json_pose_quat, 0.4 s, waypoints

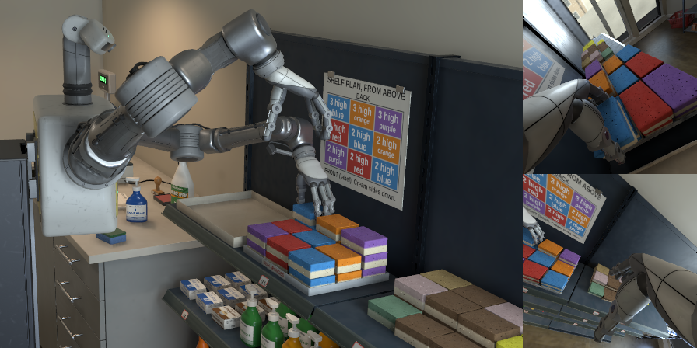R 465 -314 417, 0 0 -100, 100 0 0, 104, tips 9 -10 133, 25 112 135, 7 113 135, -11 113 131. L 681 119 103, 0 -1 -100, -20 98 -1, 96, tips 9 6 134, 25 -106 135, 7 -107 136, -11 -107 131. Base. Camera -84 -1800 733, 30 92 -25, 95 -30 3
{"right": {"position": [0.465, -0.314, 0.417], "rotation": [0.001, -0.707, -0.707, 0.001], "gripper": 0.104, "thumb": [0.009, -0.010, 0.133], "index": [0.025, 0.112, 0.135], "middle": [0.007, 0.113, 0.135], "ring": [-0.011, 0.113, 0.131]}, "left": {"position": [0.681, 0.119, 0.103], "rotation": [0.003, 0.103, -0.995, 0.006], "gripper": 0.096, "thumb": [0.009, 0.006, 0.134], "index": [0.025, -0.106, 0.135], "middle": [0.007, -0.107, 0.136], "ring": [-0.011, -0.107, 0.131]}, "base": [0.000, 0.000, 0.000]}

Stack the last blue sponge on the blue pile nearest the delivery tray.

{"left": {"position": [0.681, 0.121, 0.106], "rotation": [0.000, 0.103, -0.994, 0.031], "gripper": 0.104, "thumb": [0.008, 0.014, 0.131], "index": [0.025, -0.114, 0.134], "middle": [0.007, -0.114, 0.135], "ring": [-0.011, -0.115, 0.130]}}
